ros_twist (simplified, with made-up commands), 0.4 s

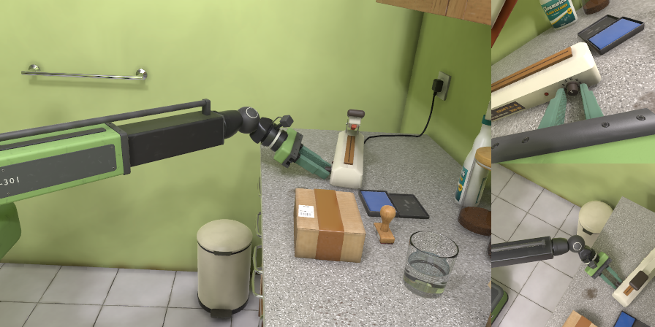R 852 459 462, 86 -9 -49, -23 -95 -22, 27. Camera 639 -584 940, -1 91 -41, 100 2 4

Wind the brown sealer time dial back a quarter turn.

twist: {linear: {x: 0.002, y: -0.002, z: 0.002}, angular: {x: -1.11, y: 0.35, z: -0.02}}
gripper: {position: 0.027}
